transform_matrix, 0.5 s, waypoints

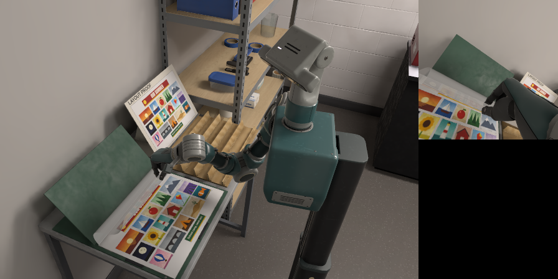R 466 -51 214, 15 -4 -99, 93 -34 15, 0, tips 14 40 126, 16 54 126, 6 44 70, -9 40 63, -21 40 57. Base. Camera 117 784 1084, 16 -77 -62, -97 -23 3
matrix: 0.339 0.929 0.147 0.466 0.941 -0.337 -0.036 -0.051 0.016 0.151 -0.988 0.214; gripper: 0.000; thumb: 0.014 0.040 0.126; index: 0.016 0.054 0.126; middle: 0.006 0.044 0.070; ring: -0.009 0.040 0.063; little: -0.021 0.040 0.057
base: 0.000 0.000 0.000

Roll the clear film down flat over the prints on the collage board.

matrix: 0.335 0.865 0.375 0.389 0.941 -0.329 -0.082 -0.036 0.053 0.380 -0.924 0.128; thumb: 0.015 0.047 0.123; index: 0.017 0.045 0.123; ring: -0.010 0.040 0.063
